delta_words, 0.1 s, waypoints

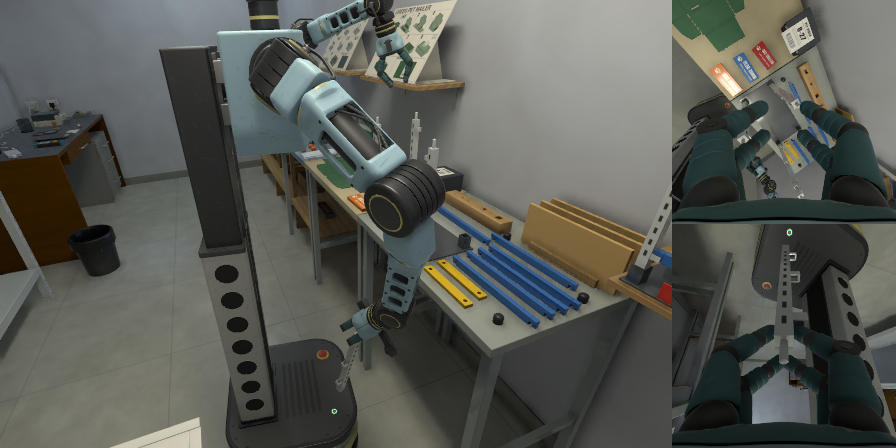R 26 678 684, -38 77 51, -80 1 -60, 12, tips 19 -14 131, 19 14 130, -19 5 127, -19 -5 128. L 191 129 1199, 30 95 5, 94 -29 -17, 32, tips 19 24 131, 19 -24 131, -19 -24 131, -19 23 131. Base. Camera 1350, -2 47 88, 100 3 0

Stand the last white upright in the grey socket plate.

R right 47 up 73 near 6 tipnear 1 ccw 4 close 11t500515494i500474486m500487493r500515491 L left 1 tipaway 0 open 1t500500500i500500500m500500500r500499499 B500500500
